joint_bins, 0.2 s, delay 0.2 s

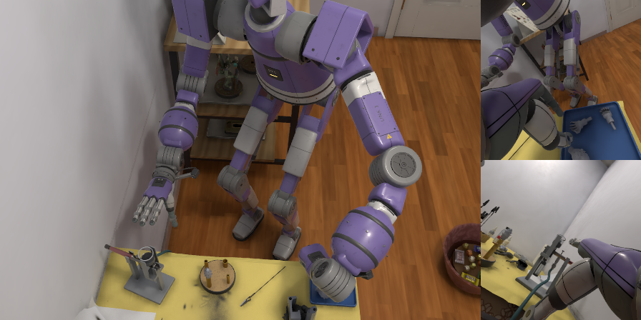R joints 26 17 -22 96 9 6 4, 535 -71 724, 74 31 -60, 55 23 80, 96, tips 46 -30 112, 26 142 99, 5 153 102, -17 145 97. L joints 77 52 -58 65 98 -102 -122, 416 352 708, -10 4 -99, 66 75 -4, 19, tips 15 -23 124, 15 -71 126, 7 -43 74, -10 -40 66. Torso joints 354. Base. Camera 1009 491 1827, -55 -34 -76, -53 85 0

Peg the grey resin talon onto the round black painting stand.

128 128 128 128 128 128 128 255 128 128 128 128 128 128 128 128 128 128 128 128 123 129 128 126 127 132 123 30 128 128 128 128 129 127 128 128 128 128 128 128 128 128 128 128
